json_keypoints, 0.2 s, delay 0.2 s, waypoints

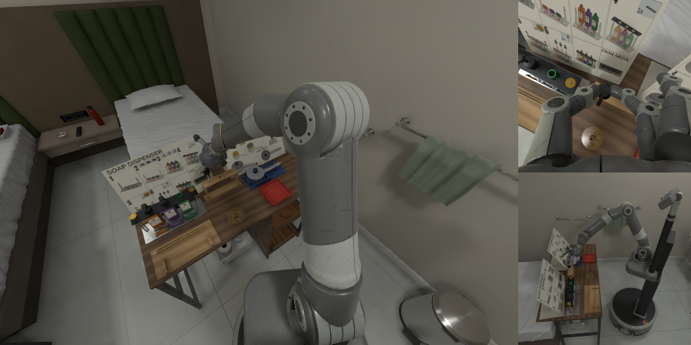R 624 347 229, 34 45 -82, 80 -60 0, 14, tips 0 -19 175, 30 96 176, 0 18 177, -30 96 175. Base. Camera 19 150 823, 67 -6 -74, -8 -100 0
{"arm": {"points": [583.0, 292.4, 327.3, 610.5, 356.9, 228.5, 637.5, 336.6, 228.6], "thumb": [0.0, -19.3, 175.1], "index": [30.3, 96.2, 175.6], "middle": [0.0, 17.7, 177.3], "ring": [-30.3, 96.5, 175.5]}, "base": [0.0, 0.0, 0.000]}

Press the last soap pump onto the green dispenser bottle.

{"arm": {"points": [582.0, 293.3, 372.7, 615.0, 353.6, 273.8, 631.0, 341.6, 273.9], "thumb": [0.0, -2.2, 167.6], "index": [30.3, 94.1, 176.3], "middle": [0.0, -9.3, 164.7], "ring": [-30.3, 94.6, 176.1]}, "base": [-0.1, 0.1, 0.000]}
